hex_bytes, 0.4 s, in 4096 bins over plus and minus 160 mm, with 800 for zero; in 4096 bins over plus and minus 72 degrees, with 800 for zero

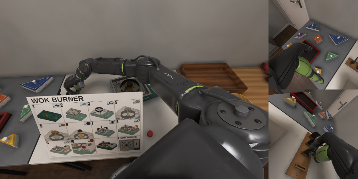R -339 550 415, -10 99 -2, -99 -10 -7, 0, tips 15 39 123, 22 52 125, 7 52 124, -10 41 64, -21 39 57. L -613 294 207, 35 91 21, 88 -25 -40, 96, tips 15 12 123, 21 -106 124, 4 -106 125, -13 -107 122, -28 -104 102. Base. Head -36 51. Camera 614, 0 78 63, 100 0 0

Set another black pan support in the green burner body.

7FB80B6A38017FB847FFF80D8467B67EE7C87D87F57C57D88017FF7D78038097DE800800800800800800000800800800800800800800800800800800800800800800800800800800800
